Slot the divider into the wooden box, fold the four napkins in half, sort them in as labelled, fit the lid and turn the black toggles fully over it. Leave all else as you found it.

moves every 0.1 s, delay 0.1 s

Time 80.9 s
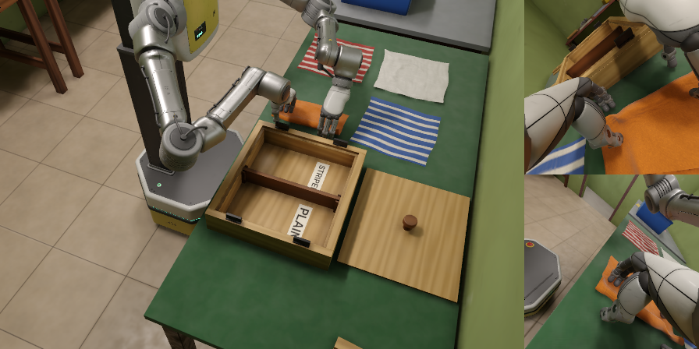C551 R520764527500600499537501593054t513516634i525586635m506586635r489586631e451713443 L558764512500600499537501593054t513484634i525414635m507414635r489414631e556722621

L501499506
L502499507
L502499507
L502499507
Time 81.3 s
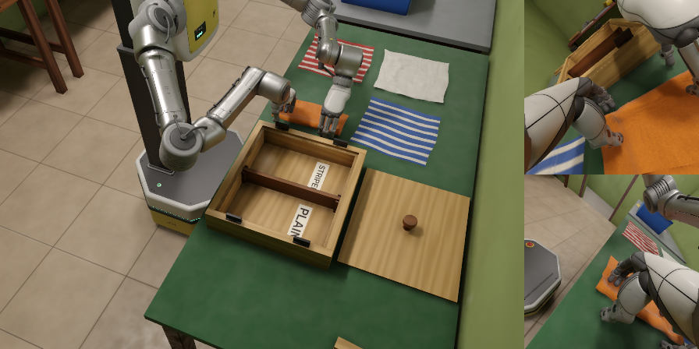C551 R520764527500600499537501593054t513516634i525586635m506586635r489586631e451713443 L559765514500600498537502593053t513483634i525414635m507414635r489414631e556722623

L501499507
L501499505e502497503
hold
hold
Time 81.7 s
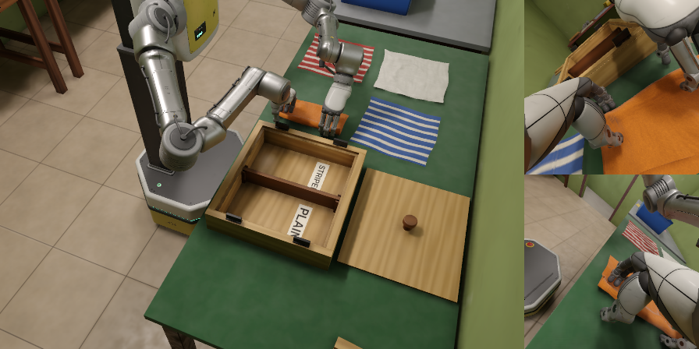C551 R520764527500600499537501593054t513516634i525586635m506586635r489586631e450713443 L560765516500600498537502593053t513484634i525414635m507414635r489414631e556722625

hold
R500497501 L499497501
R500493501 L499493501
R499488502501500500500 L499487501501500500500
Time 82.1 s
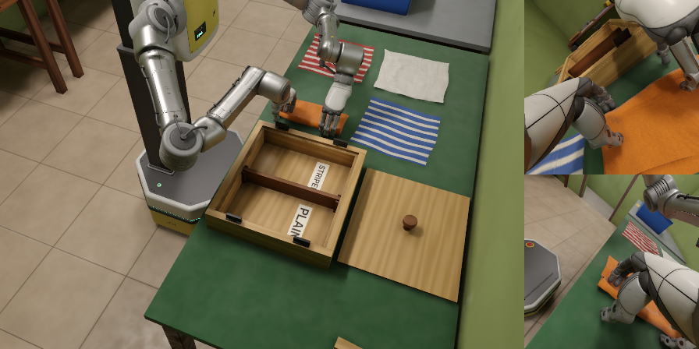C551 R520764527500600499537501593054t513516634i525586635m506586635r489586631e451713443 L560764516499600498537502593053t513484634i525414635m507414635r489414631e557722625

R499483502 L499482501
R499479501 L499478501501501500500
R500477501 L500476502
R501477503 L501476503
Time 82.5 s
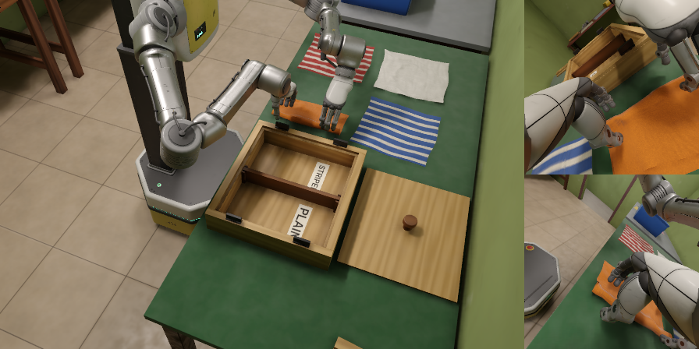C551 R520756528500600500537500593054t513516634i525586635m506586635r489586631e451709442 L560756516499600499538501593053t513484634i525414635m507414635r489414631e558718624

R502479507 L501479506
R504480512501500500500 L503480510
R506480516 L504480514
R508482520 L505481518
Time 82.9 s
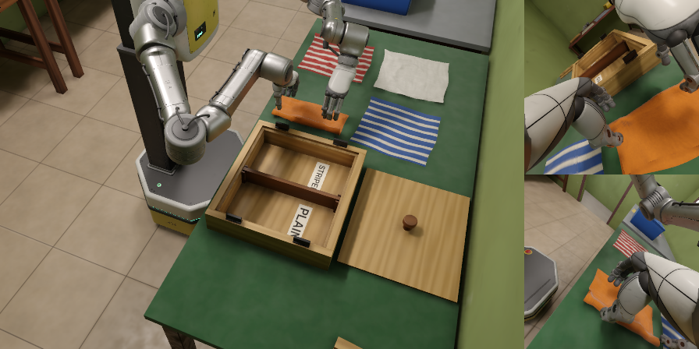C551 R522747531500600501537499593054t513516634i525586635m506586635r489586631e455704442 L561747519500600499538501593053t513484634i525414635m507414635r489414631e560713626

R509483524 L507483521
R511485528 L509485524499500500500
R512487529501500499500 L509487525
R511490527 L508491523
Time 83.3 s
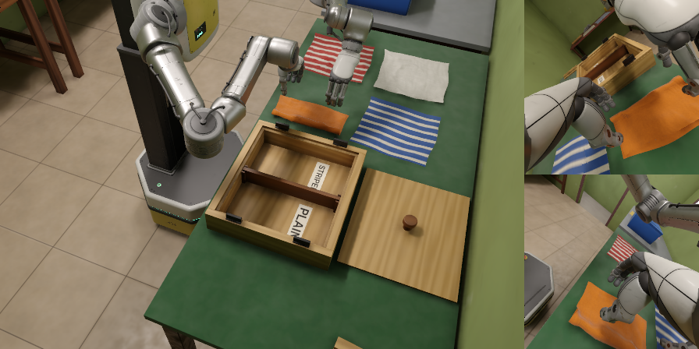C551 R526741541500600501537499593054t513516634i525586635m506586635r489586631e466704446 L564740528500600498538502593053t513484634i525414635m507414635r489414631e562710633

R508493522 L506493520500500501500
R505496516 L504495514
R503497510 L502497508
R501499504 L501499504500500500500
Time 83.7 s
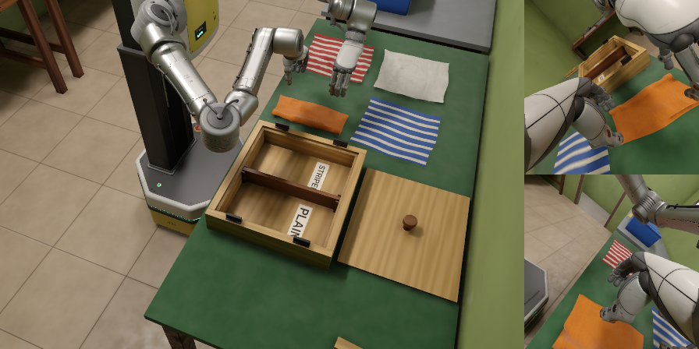C551 R530738550501600502537498593054t513516634i525586635m506586635r489586631e476704452 L567738535499600498538502593053t513484634i525414635m507414635r489414631e563709641

hold
hold
R499499501
hold
B500506500
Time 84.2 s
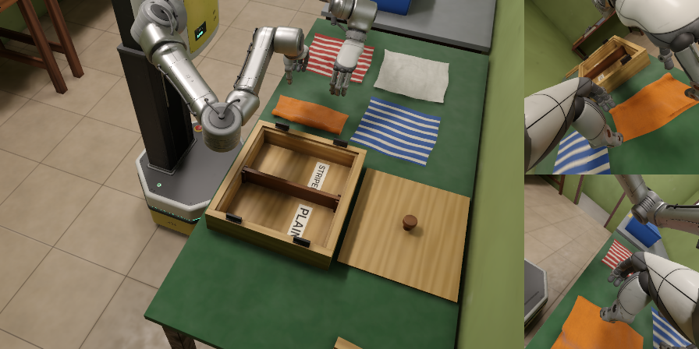C551 R530738550501600502537498593054t513516634i525586635m506586635r489586631e477705452 L567738536499600498538502593053t513484634i525414635m507414635r489414631e563709642

B499517500
B499529500
B499539500
L500499504 B499549500
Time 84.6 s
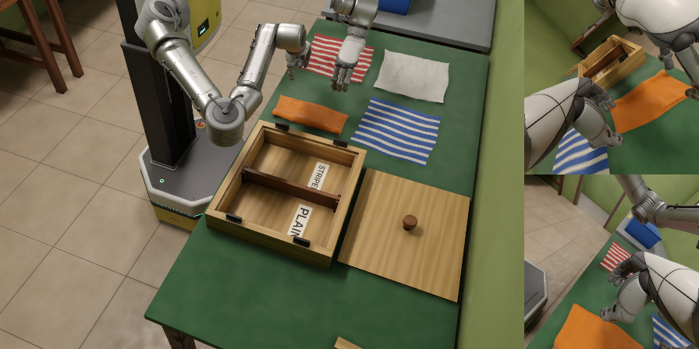C551 R533738558501600503537497593054t513516634i525586635m506586635r489586631e479705459 L570738543499600498538502593053t513484634i525414635m507414635r489414631e565709648

B498556500
B498561501
B498564501
B498566500
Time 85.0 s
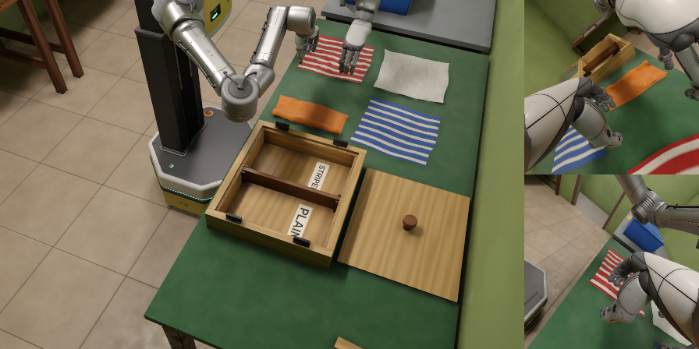C551 R542738582501600502537498593054t513516634i525586635m506586635r489586631e488705481 L579738567499600498537502593053t513484634i525414635m507414635r489414631e573709670

B498564500
B498561501
B498555501
B498547500
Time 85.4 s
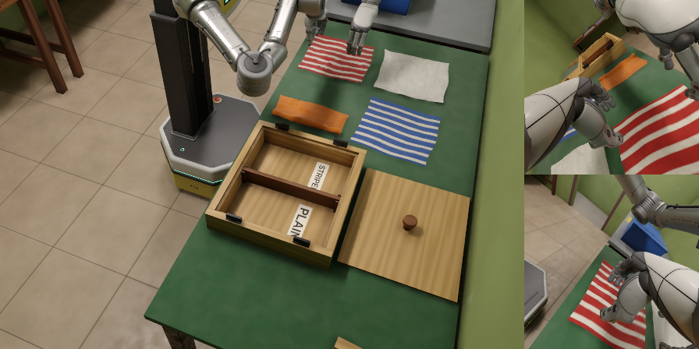C551 R552738608501600502537498593054t513516634i525586635m506586635r489586631e497705507 L589738593499600498537503593053t513484634i525414635m507414635r489414631e583709696

B499537500
B499526501
B500515501
hold
